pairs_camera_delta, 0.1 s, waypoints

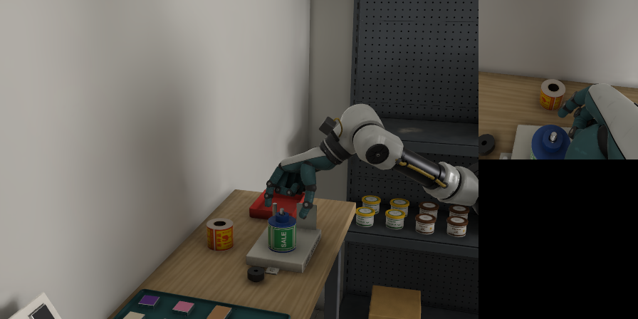R 95 95 1222, -29 96 -2, -78 -22 58, 46, tips 15 5 124, 15 89 125, 7 43 74, -10 40 66, -21 39 59. Base. Camera 589, -2 -95 -31

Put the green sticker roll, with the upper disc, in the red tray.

position x=+3 y=+14 z=+12 rotation rx=-6.2 ry=+6.3 rz=+6.0 grip=+1 thumb thumb_x=+0 thumb_y=+0 thumb_z=+0 index index_x=+0 index_y=+1 index_z=+0 middle middle_x=+0 middle_y=+0 middle_z=+0 ring ring_x=+0 ring_y=+0 ring_z=+0 little little_x=+0 little_y=+0 little_z=+0 | base forward=+0 left=+0 turn_left=+0.0
